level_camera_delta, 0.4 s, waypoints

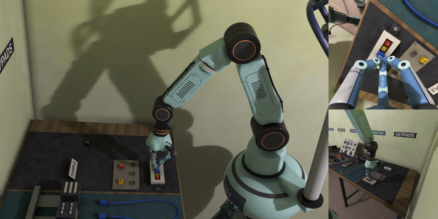R 74 971 1097, -1 100 -1, -99 -1 -11, 0, tips 0 -8 147, 6 2 146, -6 3 146. Base. Camera 1883, 6 55 83, 99 -11 0

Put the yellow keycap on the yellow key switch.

R423493463500500500528t500486500i513509501m487508501 B499500500
